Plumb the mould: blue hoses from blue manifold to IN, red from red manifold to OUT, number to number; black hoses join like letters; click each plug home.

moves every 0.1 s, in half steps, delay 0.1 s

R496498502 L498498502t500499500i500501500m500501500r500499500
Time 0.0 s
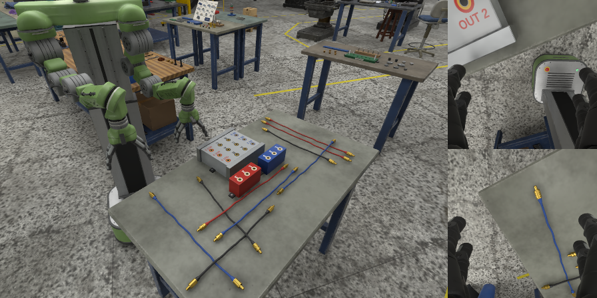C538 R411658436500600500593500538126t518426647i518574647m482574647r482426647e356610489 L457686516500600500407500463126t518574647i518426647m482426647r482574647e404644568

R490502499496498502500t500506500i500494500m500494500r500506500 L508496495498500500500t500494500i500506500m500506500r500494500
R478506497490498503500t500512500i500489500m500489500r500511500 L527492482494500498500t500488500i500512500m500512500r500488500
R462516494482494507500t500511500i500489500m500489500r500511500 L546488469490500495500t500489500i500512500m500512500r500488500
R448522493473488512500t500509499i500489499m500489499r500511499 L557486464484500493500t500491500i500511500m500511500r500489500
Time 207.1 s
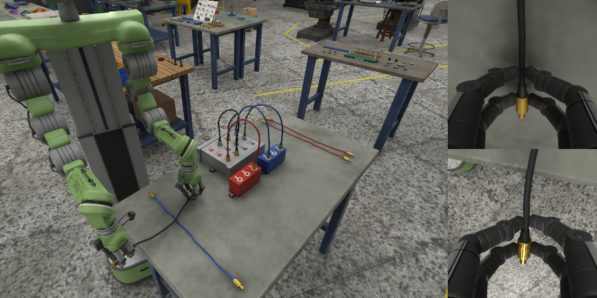C538 R415701366501600500585499447002t518496644i518514647m482515646r482489645e364647424 L465710441501600501411500545003t519509647i518490647m482487646r482513645e420655504

R496418538497496482500 L519414459490510503500
R494418538498494476500 L523410449486512507500
R494422536498494474500 L524410445484514507500
R494424534498494472500 L526412446482516507500
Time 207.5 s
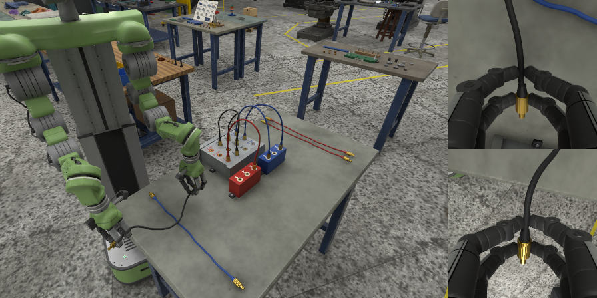C538 R415685373514599497585487450001t518496644i518514647m482515646r482489645e358647430 L468693433498600494413501550003t519509647i518490647m482487646r482513645e425650497

R496424534496494470500 L525410448479516509500
R494422534496494470500 L523410449477518511500
R494422536498496468500 L523408451473518510500e544458467
R494418536498496468500 L523406455471518512500e546458471
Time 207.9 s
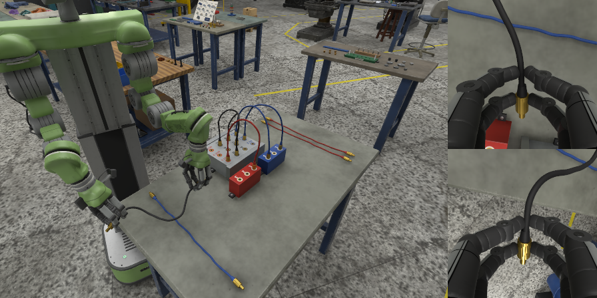C538 R414669379534594495582467454001t518497644i518514647m482515646r482489645e350647436 L474675421490598481420503559003t519509647i518490647m482487646r482513645e433640489

R494418536498496468500e475504512 L523406457471518514500t499455462e548456473
R494416538498496468500e477502513 L523406457471518516500e529476484
R494418538498498470500m500444447 L523408459471518518500
R493410540498500472500 L523402457471518520500
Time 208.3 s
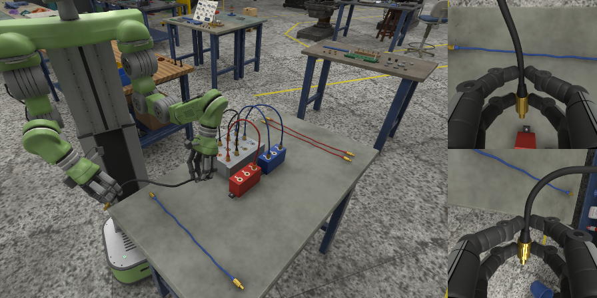C538 R414650387557582494572446457001t518497643i518514647m482515646r482489645e343647441 L479654410475589462428510569003t519509646i518490647m482487646r482513645e446629483

R493410542498500476500 L521404459473516518500
R495416540499500480500 L518414463477512515500
R496424534501500486500 L516422467483508513500
R496440528501500492500e505482492 L514436471489504507500
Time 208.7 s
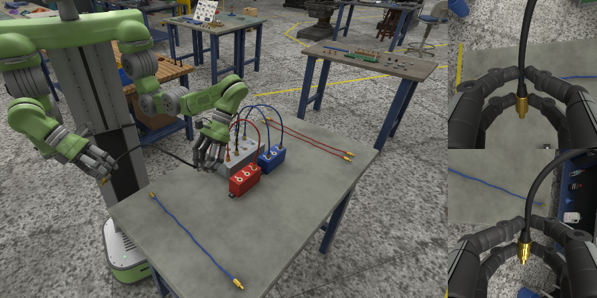C538 R413634394569572493563435457001t518497643i518514647m482515646r482489645e341645444 L483636402461579452434513574003t519509646i518490647m482487646r482513645e454619479

R497454522500500496500e511488487 L510448475494502504500
R497472512 L503470484
hold
hold
